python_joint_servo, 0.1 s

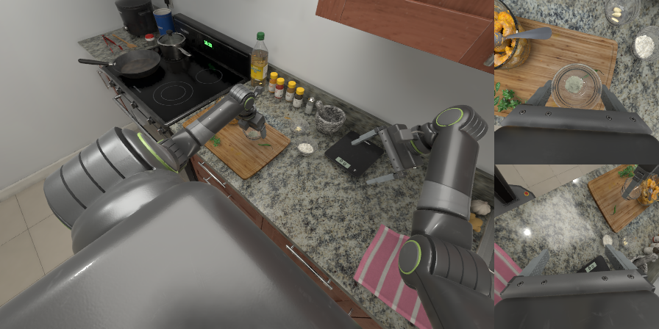R joints 57 -11 56 33 -108 58, 598 74 1151, -19 47 -86, 48 81 34, 110. L joints 15 40 88 36 -83 10, 549 468 1030, 34 5 -94, 13 -99 0, 90. Torso joints 930. Camera 109 56 1631, 41 42 -81, 71 -70 0
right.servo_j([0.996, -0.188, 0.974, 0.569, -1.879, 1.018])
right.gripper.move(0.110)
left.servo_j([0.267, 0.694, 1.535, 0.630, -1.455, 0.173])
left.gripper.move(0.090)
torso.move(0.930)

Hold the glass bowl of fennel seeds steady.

right.servo_j([0.940, -0.145, 0.986, 0.711, -1.808, 1.104])
left.servo_j([0.302, 0.604, 1.578, 0.557, -1.523, 0.154])
left.gripper.move(0.082)
